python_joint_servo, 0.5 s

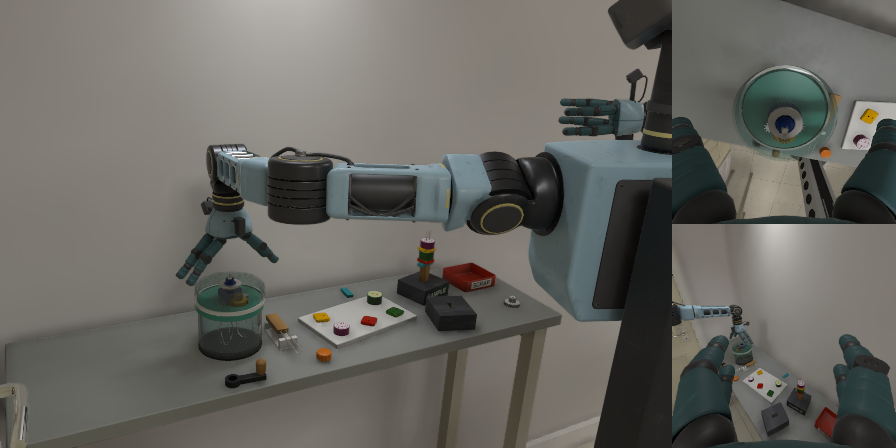R joints 36 42 -11 136 87 -54 86, 420 -48 477, 40 91 -7, 92 -40 2, 112, tips 19 -66 131, 19 66 131, -19 66 131, -19 -66 131. L joints 29 90 -35 74 -88 84 -73, 384 621 161, 0 -1 -100, 54 -84 1, 112, tips 19 93 114, 19 -93 114, -19 -92 115, -19 93 114. Torso joints 777. Base. Camera -729 581 648, 94 -14 -33, -13 -99 5
right.servo_j([0.622, 0.738, -0.185, 2.373, 1.524, -0.936, 1.497])
right.gripper.move(0.112)
right.move_thumb(0.019, -0.066, 0.131)
right.move_index(0.019, 0.066, 0.131)
right.move_middle(-0.019, 0.066, 0.131)
right.move_ring(-0.019, -0.066, 0.131)
left.servo_j([0.502, 1.569, -0.607, 1.291, -1.538, 1.466, -1.276])
left.gripper.move(0.112)
left.move_thumb(0.019, 0.093, 0.114)
left.move_index(0.019, -0.093, 0.114)
left.move_middle(-0.019, -0.092, 0.115)
left.move_ring(-0.019, 0.093, 0.114)
torso.move(0.777)
base.move(0.000, 0.000, 0.000)

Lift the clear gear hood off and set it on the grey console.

left.servo_j([0.481, 1.544, -0.624, 1.280, -1.555, 1.426, -1.282])
left.gripper.move(0.111)
left.move_thumb(0.019, 0.094, 0.113)
left.move_index(0.019, -0.094, 0.113)
left.move_middle(-0.019, -0.094, 0.113)
left.move_ring(-0.019, 0.095, 0.112)
